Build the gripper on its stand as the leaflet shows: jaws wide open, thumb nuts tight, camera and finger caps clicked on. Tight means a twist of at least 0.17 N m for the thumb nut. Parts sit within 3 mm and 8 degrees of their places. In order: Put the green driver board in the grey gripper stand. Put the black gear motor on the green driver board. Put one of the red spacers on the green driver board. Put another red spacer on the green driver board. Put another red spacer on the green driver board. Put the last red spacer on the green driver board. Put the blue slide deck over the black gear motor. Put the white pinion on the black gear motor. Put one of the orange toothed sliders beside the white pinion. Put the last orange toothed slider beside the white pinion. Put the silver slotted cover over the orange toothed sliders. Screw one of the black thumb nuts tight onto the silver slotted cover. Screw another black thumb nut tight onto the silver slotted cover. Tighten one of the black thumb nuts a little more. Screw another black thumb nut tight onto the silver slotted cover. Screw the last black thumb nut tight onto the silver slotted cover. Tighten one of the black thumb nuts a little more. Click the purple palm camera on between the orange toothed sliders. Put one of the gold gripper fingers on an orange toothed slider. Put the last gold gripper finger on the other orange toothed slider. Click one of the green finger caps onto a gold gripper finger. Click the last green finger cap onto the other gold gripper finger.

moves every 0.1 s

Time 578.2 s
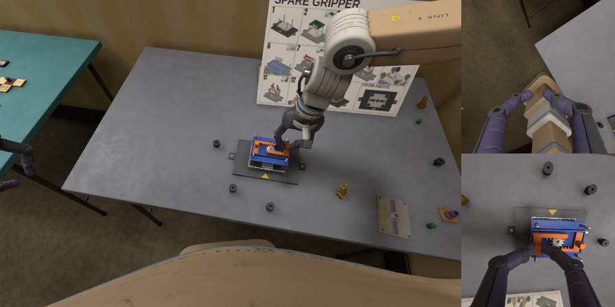C561 R538629330492600500402492517003t500490645i500510646e587534310 L392602294500600500563500578016t500517646i500484646e362517254 E495560

R500503499
R501503499
R502503499
R501503499
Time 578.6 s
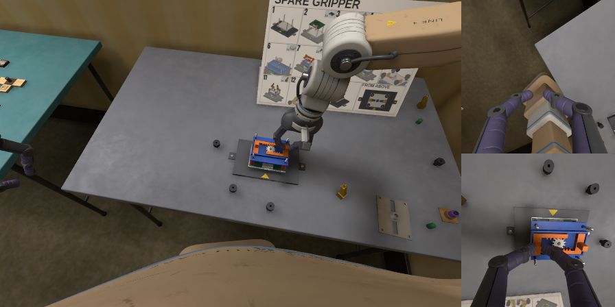C561 R538631330492600500402492517003t500490645i500510646e586535310 L392602294500600500563500578016t500517646i500484646e362517254 E495560

R501503499
R501502499500499500500
R501500499
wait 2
Rt500511495i500481491
